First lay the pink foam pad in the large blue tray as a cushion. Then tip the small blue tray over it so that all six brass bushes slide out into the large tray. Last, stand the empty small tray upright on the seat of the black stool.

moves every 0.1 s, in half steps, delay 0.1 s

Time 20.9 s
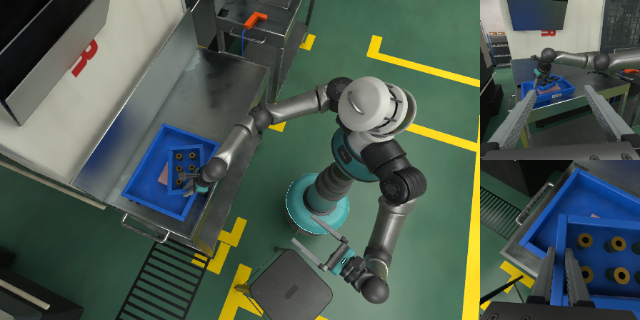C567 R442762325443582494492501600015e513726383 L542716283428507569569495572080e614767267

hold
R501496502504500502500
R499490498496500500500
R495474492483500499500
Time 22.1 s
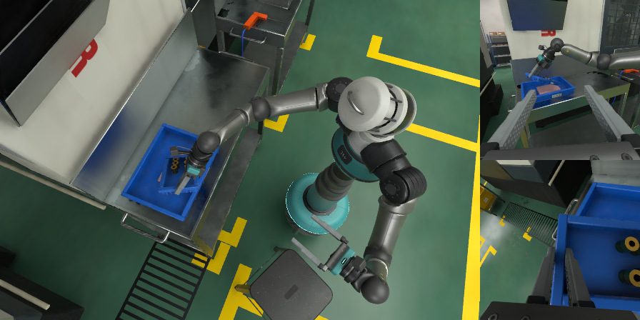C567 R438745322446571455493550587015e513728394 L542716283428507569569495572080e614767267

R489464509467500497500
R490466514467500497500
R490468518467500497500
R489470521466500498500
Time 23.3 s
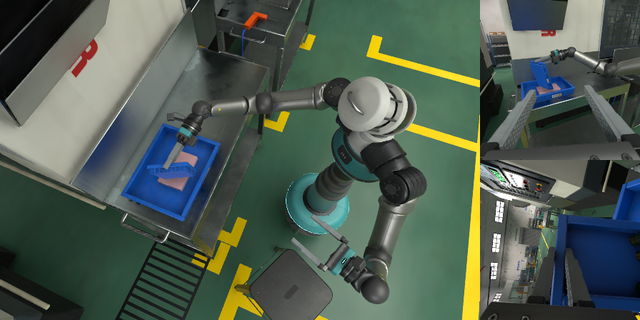C567 R431729338450519416498597522015e519742411 L542716283428507569569495572080e614767267

R492490545465500496500
R493492546463500497500
R495494548465500496500
R495496548465500496500
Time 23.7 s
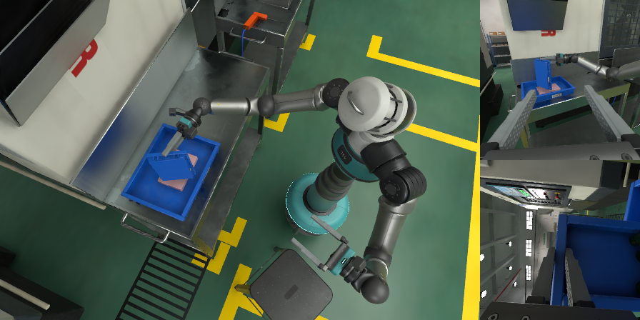C567 R430727347450499413500600499015e523749412 L542716283428507569569495572080e614767267

R495498548466502498500
R498504546467502497500
R499504543468500498500
R496506540470500497500
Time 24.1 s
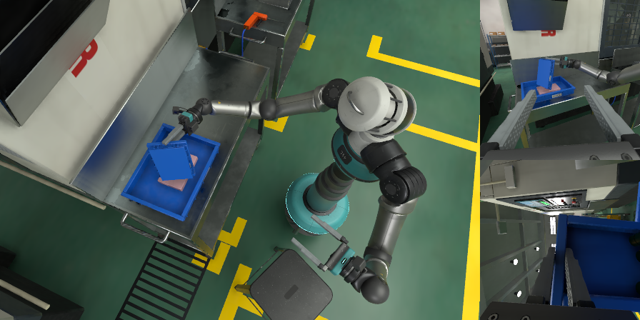C567 R429728358449476417503596471015e526754411 L542716283428507569569495572080e614767267

R495508538470500497500
R496508535470500497500
R498508534473500498500
R498510534475500497500
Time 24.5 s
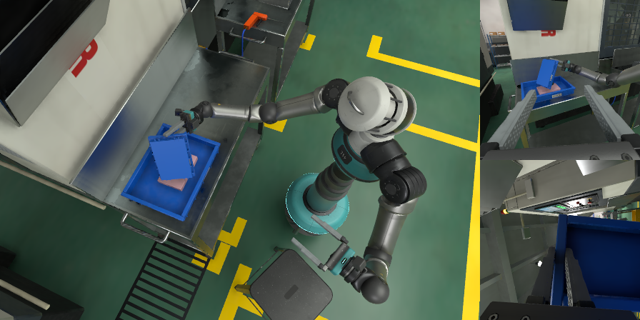C567 R428730367449460424504587451015e526755408 L542716283428507569569495572080e614767267

R498508527480500498500
R497502511490500499500
hold
hold
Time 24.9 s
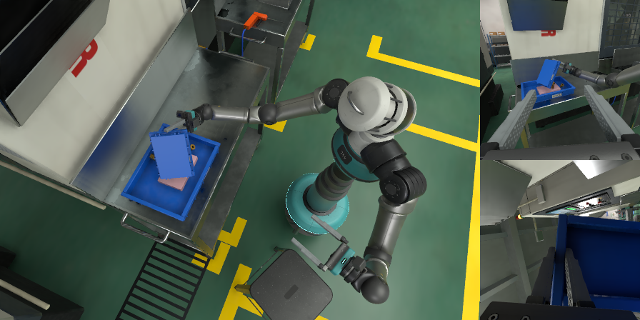C567 R428732371448452429505581442015e526755406 L542716283428507569569495572080e614767267

hold
hold
R501500502498500501500
hold
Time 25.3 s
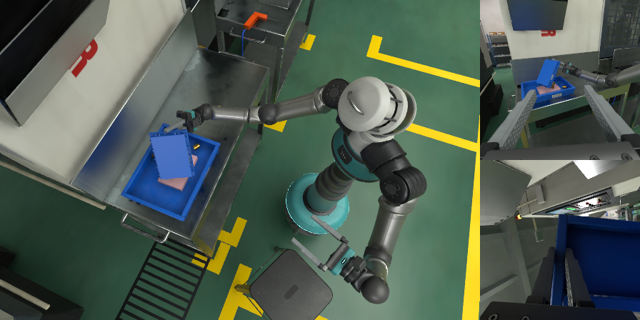C567 R428732371448452429505581442015e526755406 L542716283428507569569495572080e614767267

R500498500
hold
hold
hold
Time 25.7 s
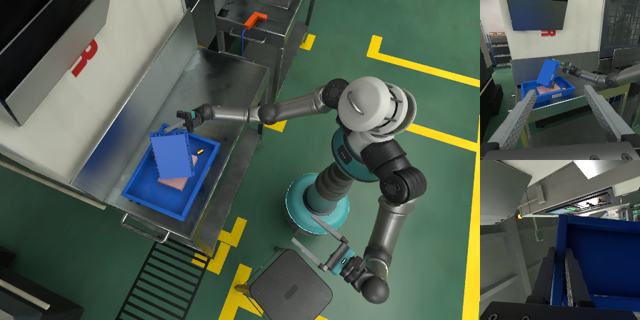C567 R428732371448452429505581442015e526755406 L542716283428507569569495572080e614767267

hold
hold
hold
hold
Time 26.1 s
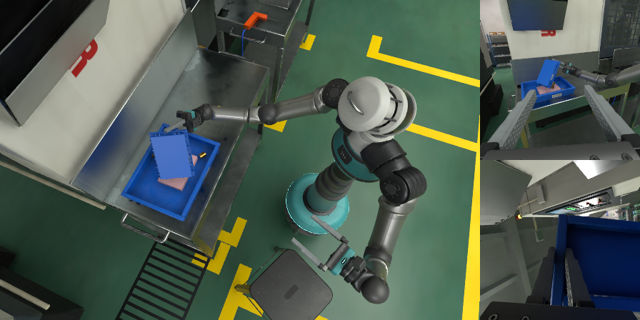C567 R428732371448452429505581442015e526755406 L542716283428507569569495572080e614767267

hold
hold
hold
hold
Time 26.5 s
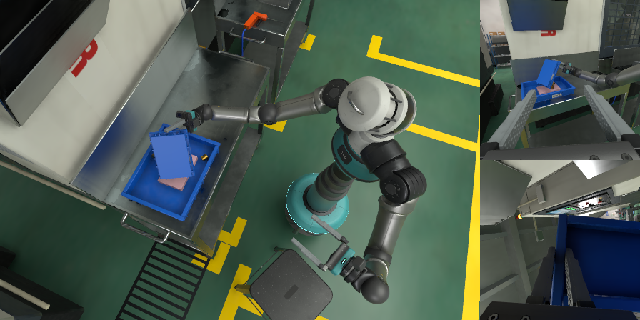C567 R428732371448452429505581442015e526755406 L542716283428507569569495572080e614767267

hold
hold
hold
hold
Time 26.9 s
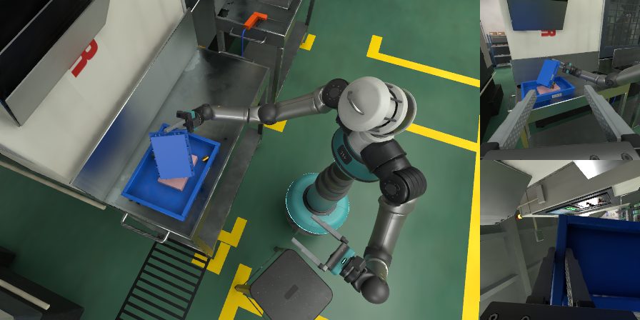C567 R428732371448452429505581442015e526755406 L542716283428507569569495572080e614767267

hold
hold
hold
Re501498509
Re501496521
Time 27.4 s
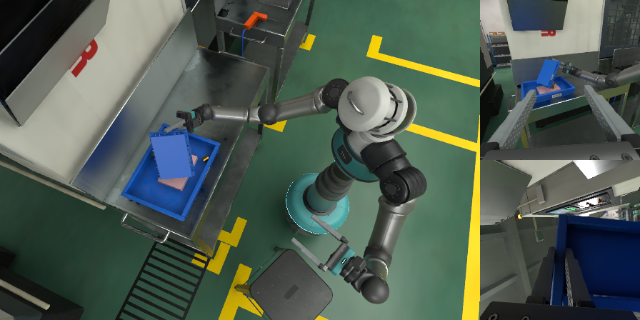C567 R428732371448452429505581441015e526755406 L542716283428507569569495572080e614767267

Re501496525
Re500494523
hold
Re498490520
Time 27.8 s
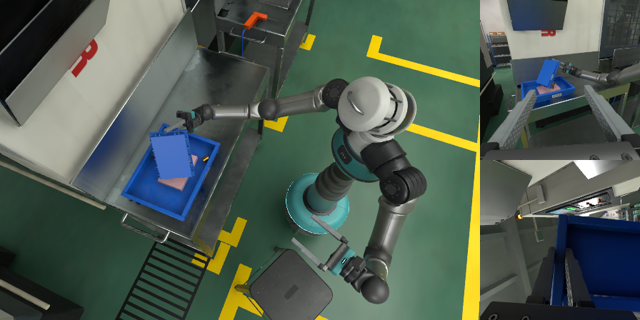C567 R428732371448452429505581442015e526754411 L542716283428507569569495572080e614768267

R503490489506498499500 L512500504
R504474472519500500500 L532500513
R507458454530500503500 L553500521
R506454449535500504500 L566500527
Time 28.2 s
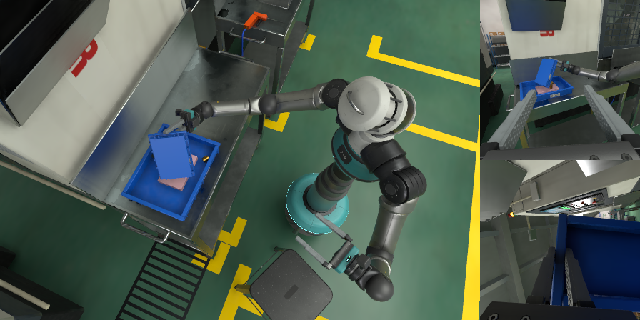C567 R428729368448457426505585447015e526752416 L545716284428507569569495573080e616768268

R508452448536498506500 L565500528
R511454446535498507500 L555500525
R520460445532496510500 L537500515
R535470446528490515500 L518500506
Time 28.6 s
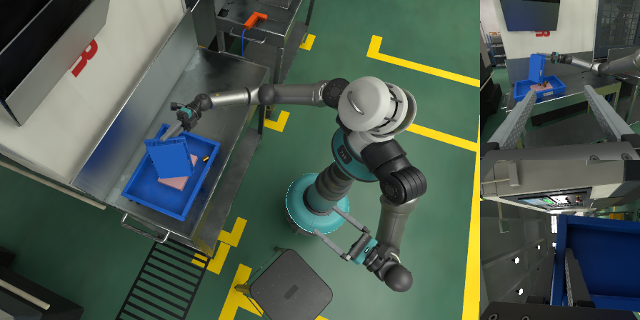C567 R429719357450477416502596473015e524744423 L558716290427507568568495573080e624771272

R547480447523484521500 L504500502
R557490448517480527500
R564498451513478529500
R565502453510476527500 L500498500
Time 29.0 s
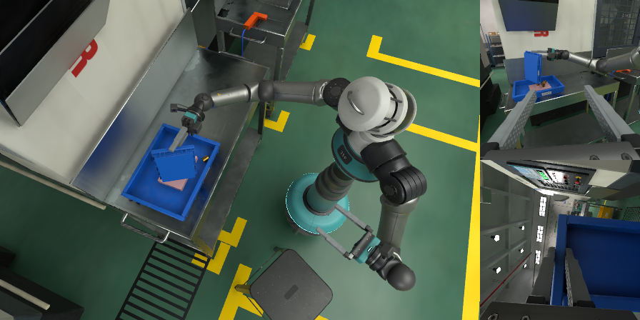C567 R439715345462487409489599491015e522740424 L561717291428507569569495573080e625772273

R568502453510476527500
R568502453511476529500
R566504454511476529500
R566504454508476528500
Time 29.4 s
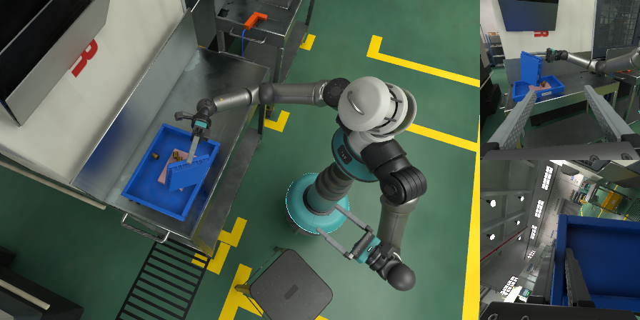C567 R453716334481490402470595496015e522741422 L561716291428507569569495572080e625772273

R566504454508476528500
R567504456511476529500
R567504456511476529500
R565504457511476529500
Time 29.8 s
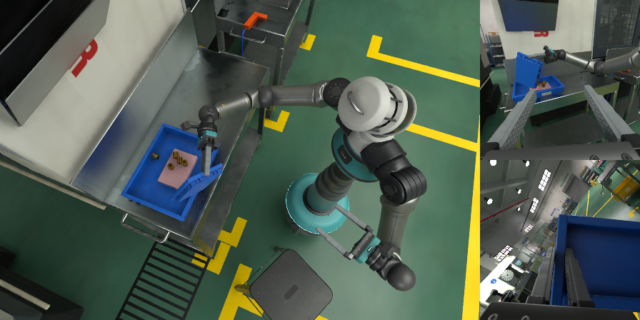C567 R469717323503497400449586496015e521741419 L560716291428507569569495573080e625772273

R564506455511476529500
R564506455511476529500
R564508458511478529500
R565506460509478530500
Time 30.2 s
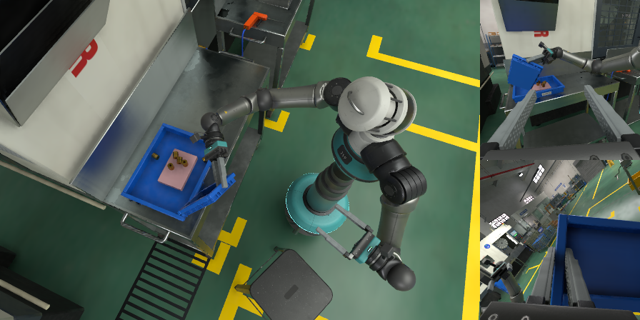C567 R483719313520508402433574492015e519740414 L560716291428507569569495573080e625772273

R564506458509476530500
R565506457511476529500
R564508458511478529500
R562510459510478527500
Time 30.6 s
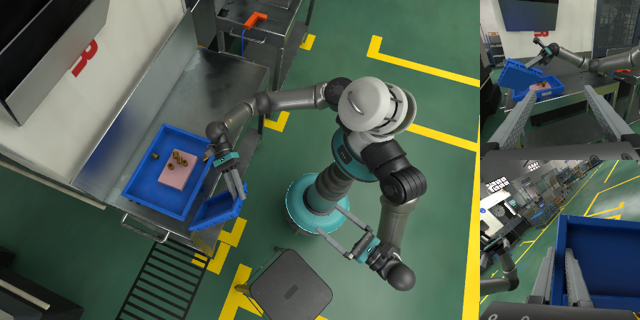C567 R497720304533522408421559485015e516737407 L560716291428507569569495573080e625772273

R564514458511476529500
R564518458509476530500
R565524457509476530500
R567530456511478529500
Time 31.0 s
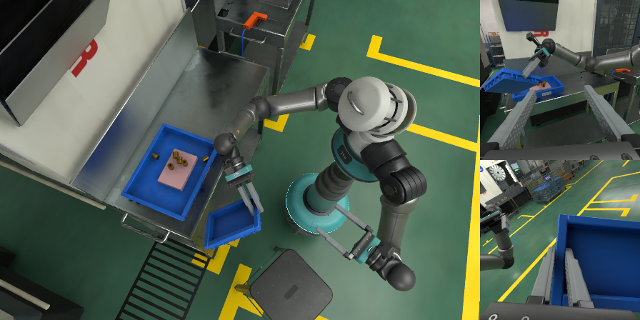C567 R511724294543537417413543474015e514733398 L561716291428507569569495573080e625772273

R568540453511478529500
R569550452508476528500
R569560452510478527500
R564566455509482525500
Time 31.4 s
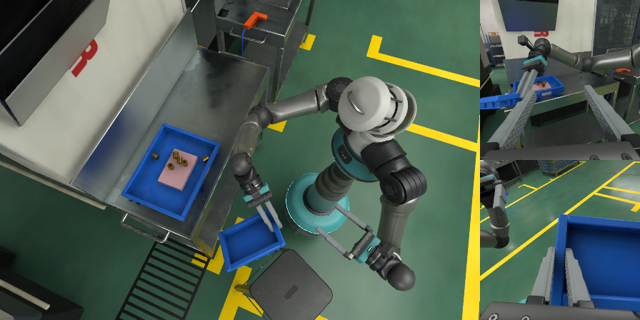C567 R526734284547553429412527462015e514730387 L560716291428507569569495573080e625772273

R562574459506482522500
R558582461505484520500
R554584462506486517500
R552584463505488516500
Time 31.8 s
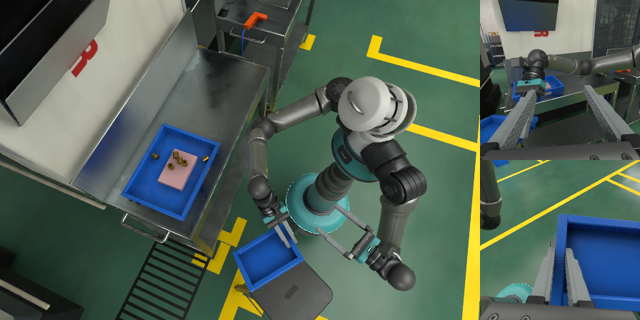C567 R538749275547563438414517453015e517732376 L560716291428507569569495573080e625772273

R551584464505488516500
R551584464503488517500
R551586461503488517500
R550584462505488516500
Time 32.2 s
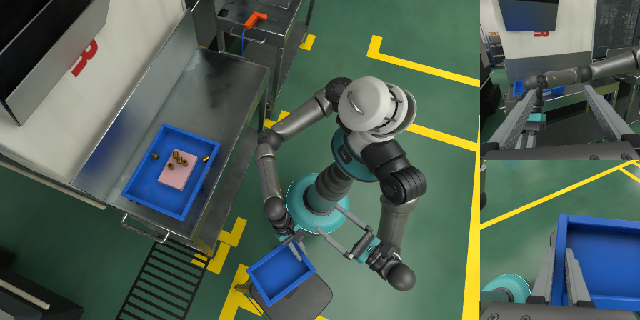C567 R549768267545571446417510445015e522737366 L560716291428507569569495573080e625772273

R551584464506488517500
R551584464504488518500
R545574467502490515500
R535560473503492512500
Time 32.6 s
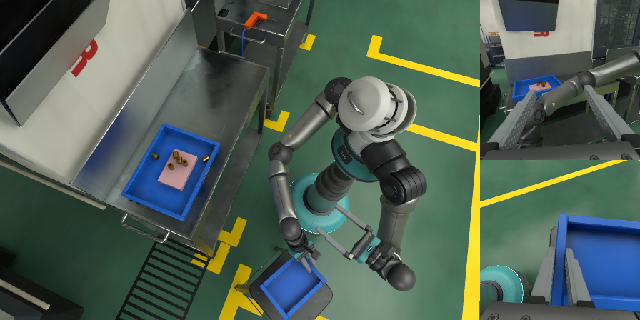C567 R560787259541579454422504437015e532740354 L561716291428507569569495573080e625772273

R522540482501494509500
R511516491
R501502497499500503500
hold
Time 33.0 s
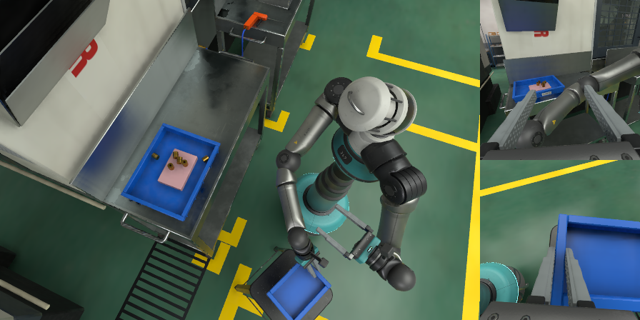C567 R566796254538582457425500434015e539742348 L561716291428507569569495573080e625772273

hold
R500500500 L500504500
R498510501e497514502 L500514500e495516503
R498526501e497528502 L500526500e494530501
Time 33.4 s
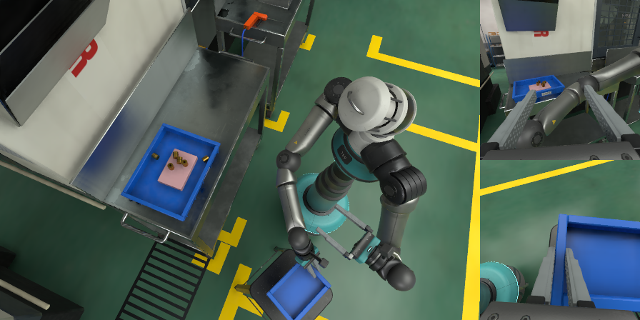C567 R566797254538582457425500434015e539742347 L561717291428507569569495573080e625772273

R500538500e498540501 L500538500e498540501
R500546500e501544502 L500548500e501546506
R500546500e501544502 L500548500e503546508
R499540498e500540500 L500542500e502540503
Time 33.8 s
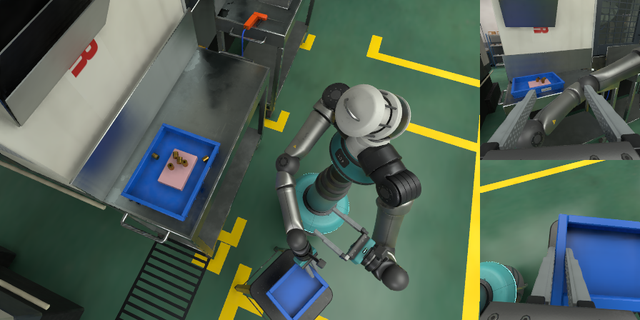C567 R566805255538582457425500434015e539750347 L561725291428507569569495573080e624780274

R500538500e498538501 L501540502e501540502
R500538500e498538501 L501538502e500540500
R498538501e498540501 L500538500e500540500
R500534500e498538501 L500536500e501538497
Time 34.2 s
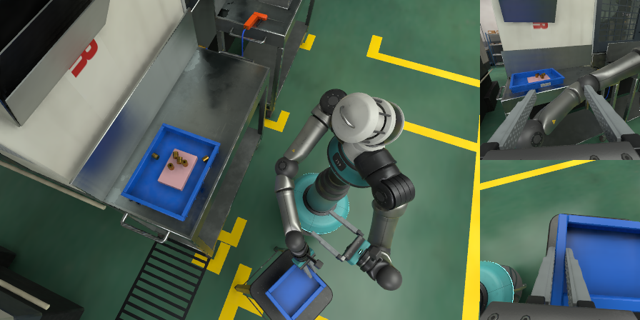C567 R566815255538582457425500434015e540758347 L561735291428507569569495573080e624789275

R500536500e498538501 L500538500e500538500
R499536498e498538501 L500536500e500538500
R499536498e498536501 L500536500e499538498
R500536500e497538502 L500538500e501540497
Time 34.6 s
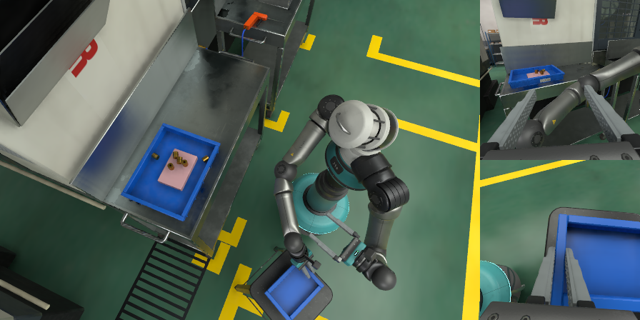C567 R566823254538582457425500434015e540767347 L561743291428507569569495573080e624797275

R500534500e497538502 L500536500e500538496
R498524501e494534501 L500526500e498532489
R499512498e496520500 L500514500e497518492
R499502498 Le500506496
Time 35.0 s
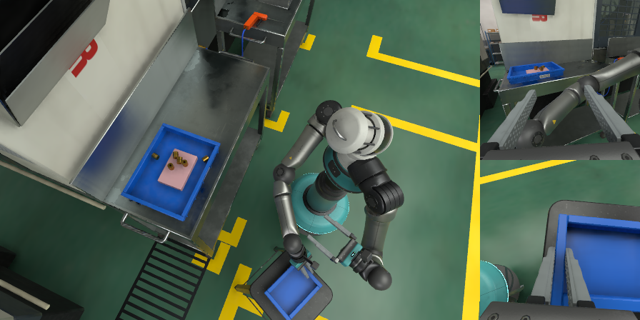C567 R566830255538582457425500434015e539775347 L561750291428507569569495573080e624805274

hold
hold
hold
R498504501
R498508501 L500500500
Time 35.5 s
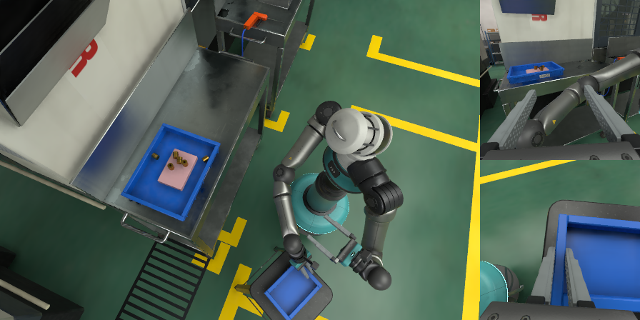C567 R566830254538582457425500434015e539776347 L561750291428507569569495573080e624806273

R500510500
R500510500
R500510500
R499512498
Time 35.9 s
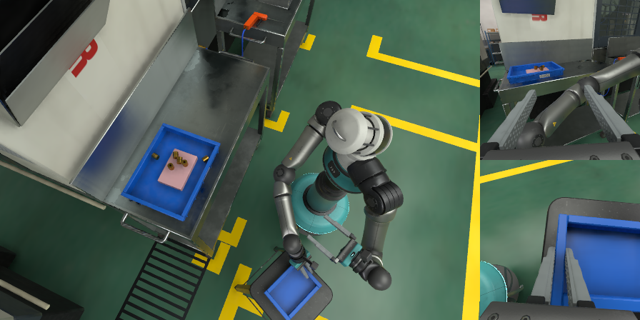C567 R566832255538582457425500434015e539777347 L560750291428507569569495573080e624806273

R500512500498500501500
R500510500
R500510500
R500510500
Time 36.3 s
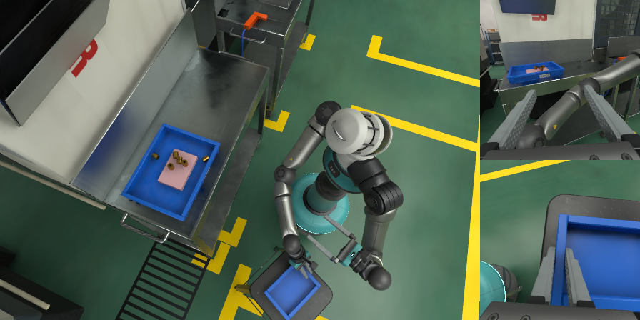C567 R566835254537582457425500434015e540778348 L560750291428507569569495573080e624806273

R500498500498500501500
R500498500500500500500
hold
hold
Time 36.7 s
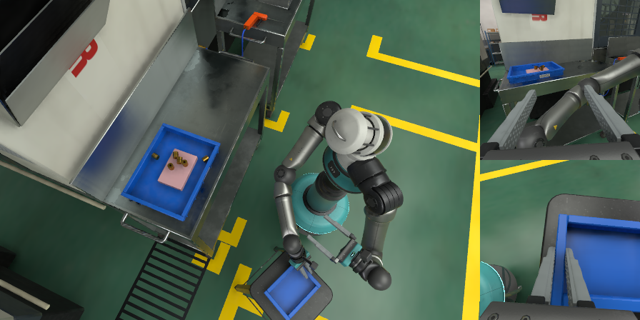C567 R566835254537582457425499434015e540778348 L560750291428507569569495573080e624806273

hold
hold
R500500500500500500519
hold
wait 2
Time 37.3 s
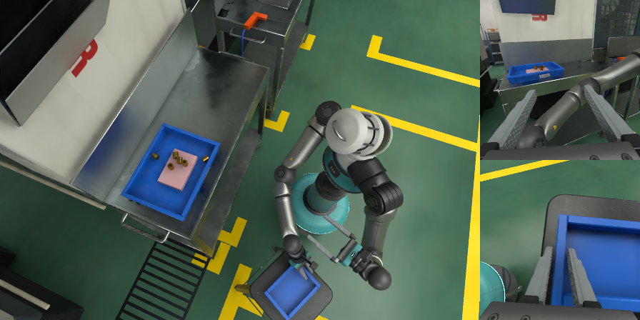C567 R566835254537582457425500434029e540778347 L561750291428507569569495573080e624806273

hold
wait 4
R493486507
R484464517
R478446525
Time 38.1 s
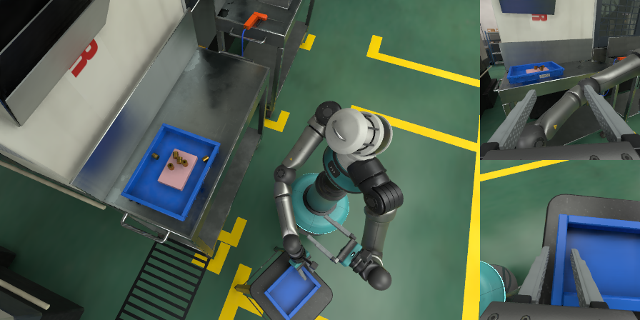C567 R566834255537582457425500434034e539777348 L561750291428507569569495573080e624806273

R476436529
R474430530501500497500
R474428530
R475434527
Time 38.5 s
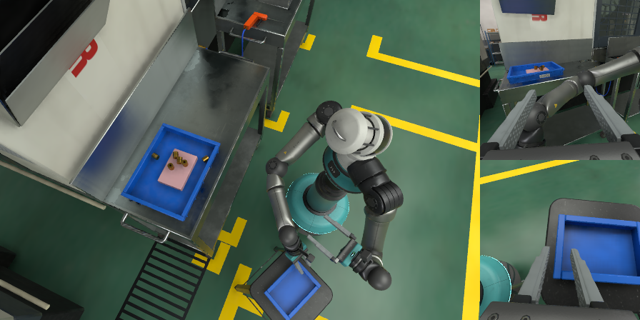C567 R560820261538582456425500434034e531772354 L561750291428507569569495572080e624806273

R479446523
R488468515
R496488505
hold
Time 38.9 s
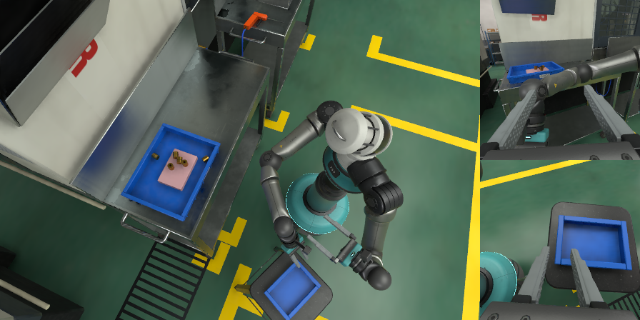C567 R556808266538582456425500434034e525767359 L560750291428507569569495573080e624806273

hold
hold
hold
hold
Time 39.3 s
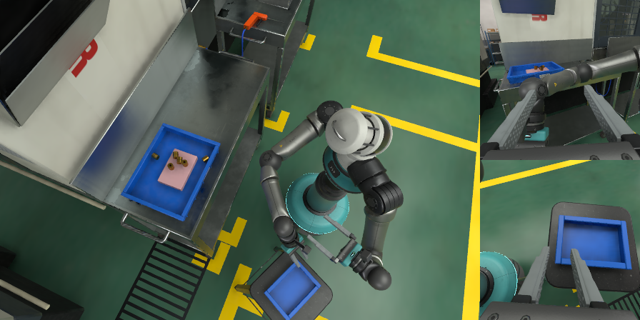C567 R556808266538582457425500434034e525767359 L560750291428507569569495573080e624806273

hold
hold
hold
hold
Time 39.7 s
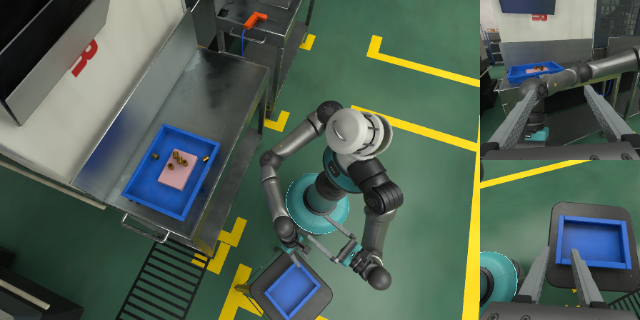C567 R556808266538582457425500434034e525767358 L560750291428507569569495573080e624806273

done
